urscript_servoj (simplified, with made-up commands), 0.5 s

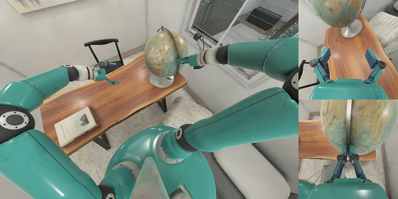R joints 47 -12 125 51 36 88, 401 -423 1083, 74 12 -66, 7 -99 -10, 6. L joints -13 45 84 48 51 44, 558 -87 1029, 2 -84 -54, -88 24 -41, 96. Torso joints 541. Camera 114 -33 1497, 37 -23 -90, -53 -85 0
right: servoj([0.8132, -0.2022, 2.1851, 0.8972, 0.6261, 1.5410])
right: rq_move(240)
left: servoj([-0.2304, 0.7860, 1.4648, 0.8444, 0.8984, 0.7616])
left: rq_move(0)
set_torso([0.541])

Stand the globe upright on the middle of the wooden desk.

right: servoj([0.6414, -0.3417, 2.4043, 0.9940, 0.3430, 1.6320])
right: rq_move(255)
left: servoj([-0.3128, 1.0579, 1.1878, 0.9829, 0.8640, 0.6914])
